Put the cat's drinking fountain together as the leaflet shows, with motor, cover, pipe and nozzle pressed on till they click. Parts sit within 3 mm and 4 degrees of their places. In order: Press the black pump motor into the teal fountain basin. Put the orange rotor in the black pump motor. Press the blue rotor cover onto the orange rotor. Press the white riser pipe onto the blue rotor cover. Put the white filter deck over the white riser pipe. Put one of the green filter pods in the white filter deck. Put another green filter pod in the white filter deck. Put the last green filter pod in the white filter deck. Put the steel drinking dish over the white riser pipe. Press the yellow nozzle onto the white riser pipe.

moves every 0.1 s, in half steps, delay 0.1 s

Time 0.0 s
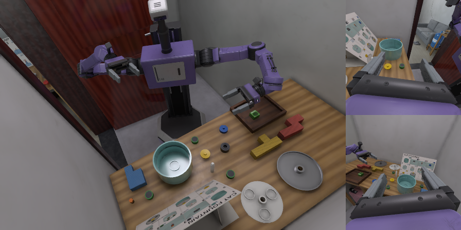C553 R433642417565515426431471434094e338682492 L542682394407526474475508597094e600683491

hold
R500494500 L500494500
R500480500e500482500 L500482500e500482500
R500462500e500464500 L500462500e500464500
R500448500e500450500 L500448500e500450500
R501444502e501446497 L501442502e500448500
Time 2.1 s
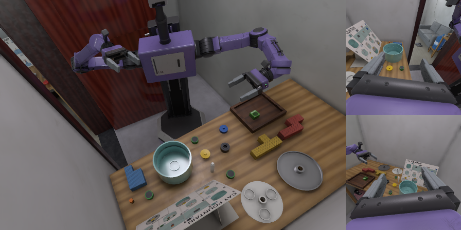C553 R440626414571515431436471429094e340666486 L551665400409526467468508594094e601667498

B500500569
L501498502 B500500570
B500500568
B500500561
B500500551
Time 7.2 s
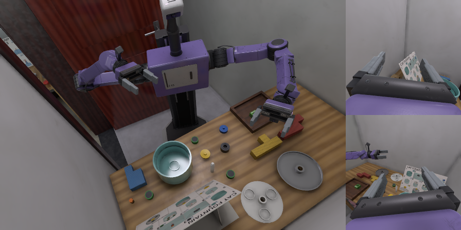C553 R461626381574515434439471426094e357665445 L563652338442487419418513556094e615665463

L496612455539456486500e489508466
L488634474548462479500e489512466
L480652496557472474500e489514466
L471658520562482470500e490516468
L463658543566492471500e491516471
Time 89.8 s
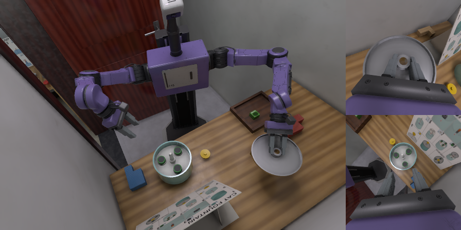C553 R443655352543590494488500401048e384644420 L580696337487562423402501518033e615673459

L370472513498512501500
L370474513500512500500
L368480514500512500500
L368482514500512500500
L370486513500510500500
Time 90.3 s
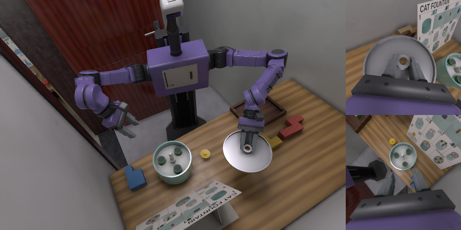C553 R443655352543590494488500401048e384644420 L550690340479562424404500526033e610669450

L370486513500510500500
L371490515500512500500
L369494516498512501500
L369496516498512501500
L368498514498512501500
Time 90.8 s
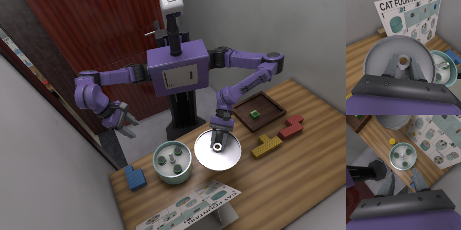C553 R443655352543590494488500401048e384644420 L520688343473562426406500535033e601664438

L368500514500512500500e432490442
L368504514500512500500
L369508516500512500500
L371510515498512501500
L377516515499510503500
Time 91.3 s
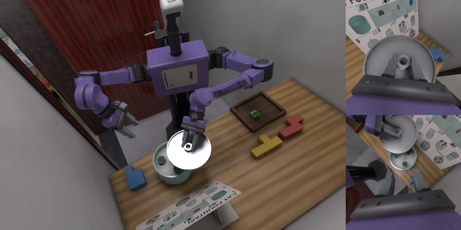C553 R443655351543590494488500401048e384644420 L489689346466562429410501543033e584661424

L389522514501510502500
L423534509500508500500
L459540504
L490532501
hold
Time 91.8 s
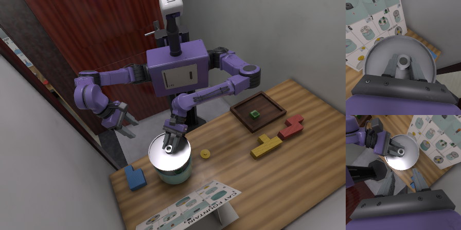C553 R443655351543590494488500401048e384644420 L470696348462562431412501548033e569662417

hold
hold
hold
L501510502
L501522502
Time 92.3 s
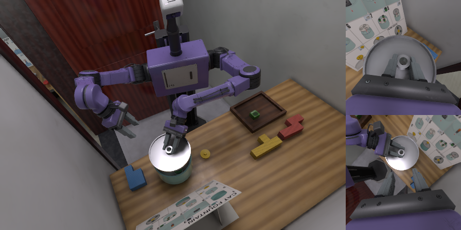C553 R443655352543590494488500401048e384644420 L470697348462562431412501548033e569663417

L499530503
L499532503
L499534503
L501536502
L500536500
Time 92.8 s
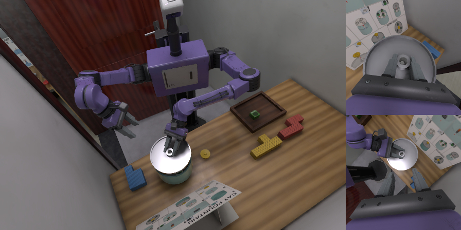C553 R443655352543590494488500401048e384644420 L470705348462562431412501548033e569665416

L500538500
L500534500
L501530502
L501522502
L501514502
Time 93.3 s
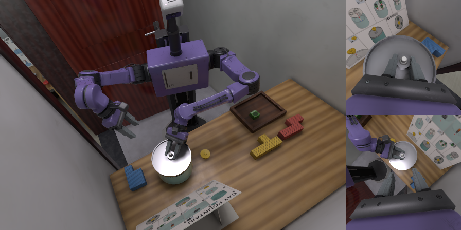C553 R443655351543590494488500401048e384644420 L470713348462562431412501548033e569669415

hold
L501502502
hold
hold
L500502500500502500519
hold
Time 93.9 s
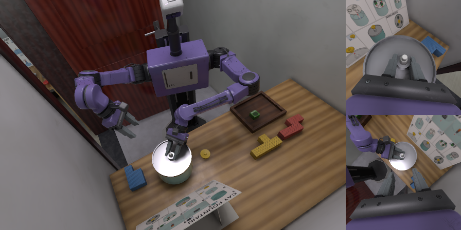C553 R443655352543590494488500401048e384644420 L470714348462562431412500548034e569671415

hold
hold
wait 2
L508472512
L518444526
L542430541
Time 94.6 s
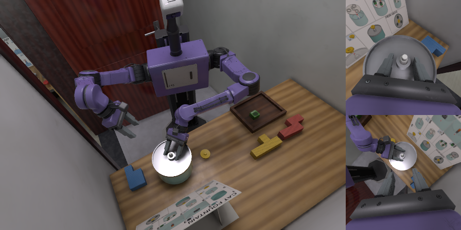C553 R443655351543590494488500401048e384644420 L470714349461562431413500549052e570670415

L569442552501498497500
L592468553
L604492551504500499526
L609518548504500499500
L610534543
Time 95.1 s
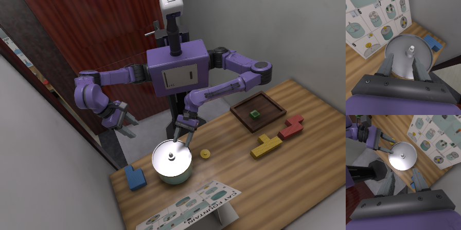C553 R443655352543590494488500401048e384644420 L486703360462562431413501549060e586664424

L606552536503500497500
L599566528
L584582515504500499500
L566594504504500499500e543554545
L540592494
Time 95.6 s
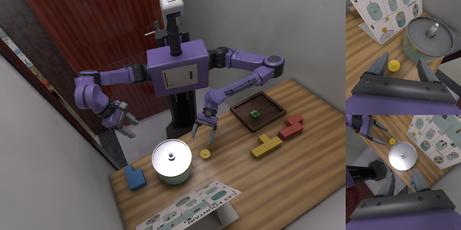C553 R443655352543590494488500401048e384644420 L509715367463564433413501549078e605671440

L517580486
L503548489
hold
hold
hold
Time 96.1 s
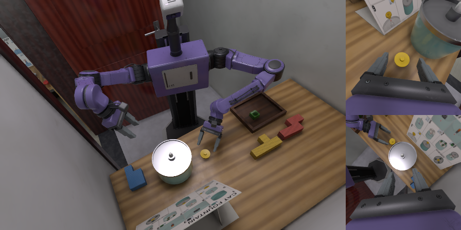C553 R443655351543590494488500401048e384644420 L514730365463565433413500549078e607679442

L502500499
L499504498
L495520491
L490538482
L489550478
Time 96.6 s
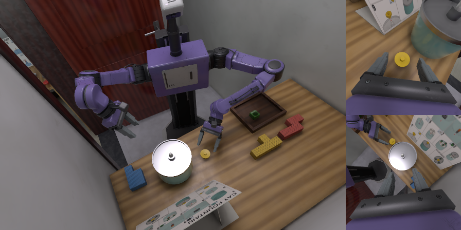C553 R443655352543590494488499401048e384644420 L514731365463565433413500549078e606679441

L489550478
L491540484
L493528490
L496516495
hold
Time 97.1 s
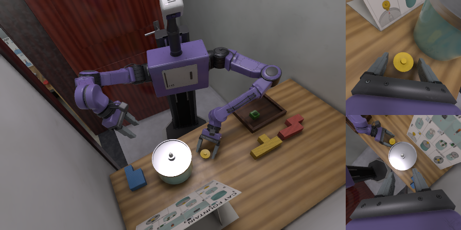C553 R443655352543590494488500401048e384644420 L512741360463565433413500549078e603684437

hold
hold
L500500500500500500460
L500500500500500500460
L500500500500500500460
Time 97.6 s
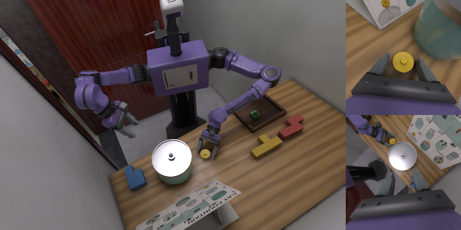C553 R443655352543590494488500401048e384644420 L511742360463565433413500549057e602685436

L500500500500500500490
L500496500500500500490
L500478500500500500490
L500454500
L500424500
L498402501
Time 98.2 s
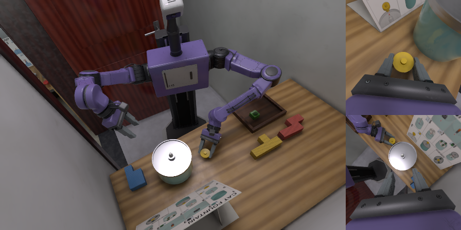C553 R443655352543590494488500401048e384644420 L511738360463565433413500549050e603683437

L493388498502504499500
L484386497502506499500
L470388492500508500500e487452493
L457394488500508500500e475458481
L442404482500510500500
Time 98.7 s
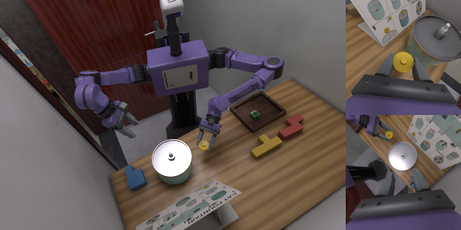C553 R443655352543590494488499401048e384644420 L509714360461565435414500551050e602670438

L426412479500510500500
L413426475498510501500
L403440472500508500500
L396458470500508500500
L394474468498508501500
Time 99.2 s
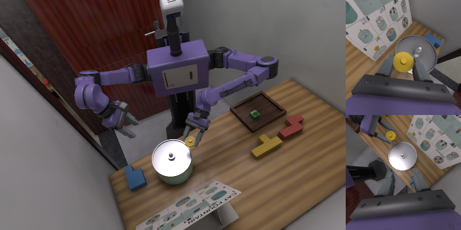C553 R443655352543590494488499401048e384644420 L492695354457566438418500558050e590661428

L399496471498508501500
L413516475499508503500
L442532482
L474540491498504501500
L497532497
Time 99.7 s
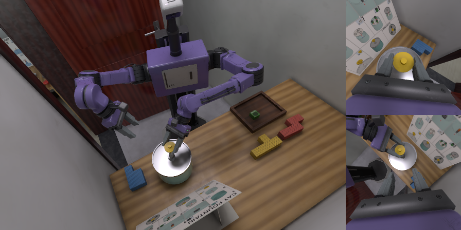C553 R443655352543590494488499401048e384644420 L470694348453566441422500562050e572660418

L503516501
hold
hold
hold
L500512500
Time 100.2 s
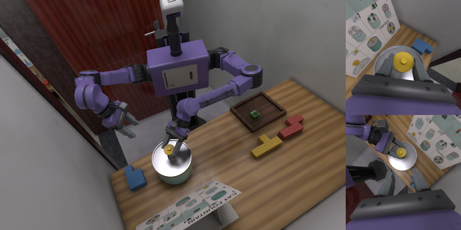C553 R443655352543590494488499401048e384644420 L470698348452565441422501563050e571662417

L500524500
L500530500
L497526499
L498520501
L500516500
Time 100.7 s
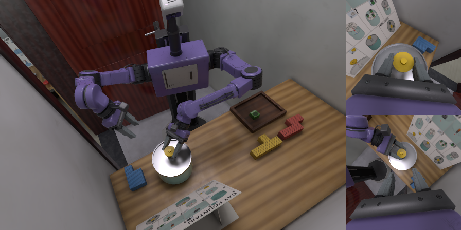C553 R443655352543590494488500401048e384644420 L469703348452565441422501563050e571664417

hold
hold
hold
L500508500
hold
hold
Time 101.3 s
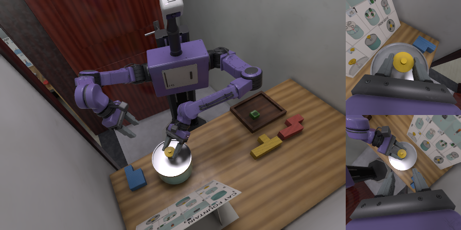C553 R443655352543590494488499401048e384644420 L469704348452564440422501563050e571665417

L500516500
L500524500
L500532500
L499536498
L499538498
L499540498
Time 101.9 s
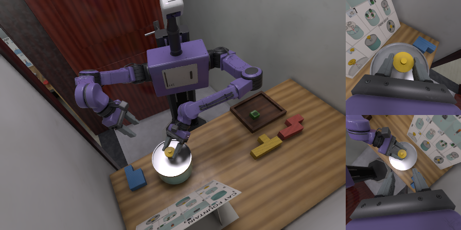C553 R444655352543590494488499401048e384644420 L469705348452563439422501563050e572666417

hold
hold
hold
L499526498
L499518498506500498500
L499512498504500499500
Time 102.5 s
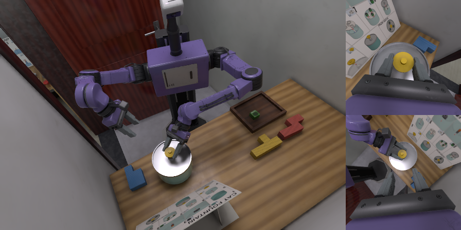C553 R444655352543590494488499401048e384644420 L469705348451563439422501563050e572666417

L500508500
L500506500
hold
hold
L500506500502500499520
hold
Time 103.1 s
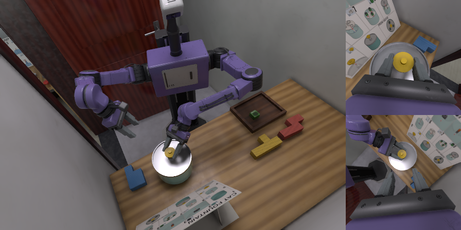C553 R443655352543590494488499401048e384644420 L469705348452563440423501563050e572666417

hold
hold
hold
hold
L510480512
L520458525
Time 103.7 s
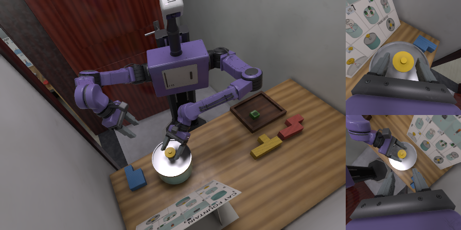C553 R443655352543590494488499401048e384644420 L469706348452564440423501563070e572666417

L537438543
L545432555
L551432564
L554434565
L554436567500500500500
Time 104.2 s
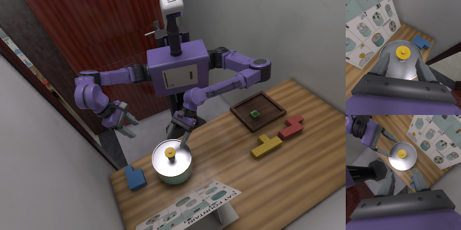C553 R443655352543590494488500401048e384644420 L478692359452564440422501563070e581660423

L554438565
L548446558
L538456549
L524472528
L510488512
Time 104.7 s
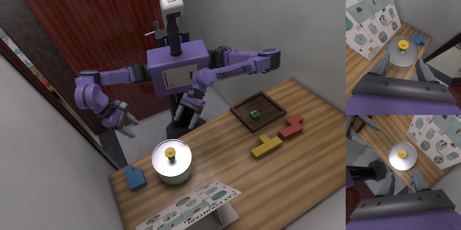C553 R444655352543590494488500401048e384644420 L489680373451563440422501563070e593655434

hold
hold
hold
L501500502
hold
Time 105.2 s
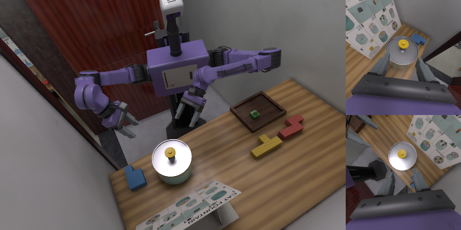C553 R443655352543590494488500401048e384644420 L490679373452564440422501563070e594654436

hold
hold
hold
hold
hold
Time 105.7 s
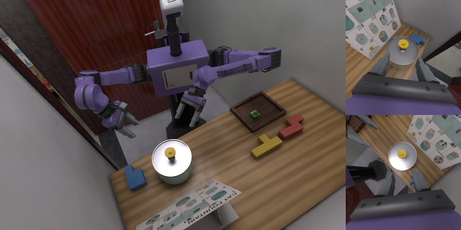C553 R443655352543590494488500401048e384644420 L490679373452564440422501563070e595654436

done
